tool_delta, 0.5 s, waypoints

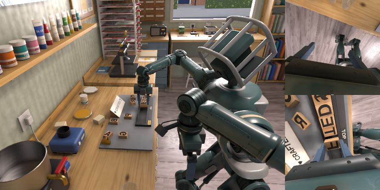R -9 648 1097, 0 100 0, 100 0 -9, 44. L 123 478 456, 0 100 0, 0 0 100, 110. Base. Camera 721, -1 48 88, 100 2 0

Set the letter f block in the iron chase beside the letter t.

R502500517500500500489 L500500500 B500500500
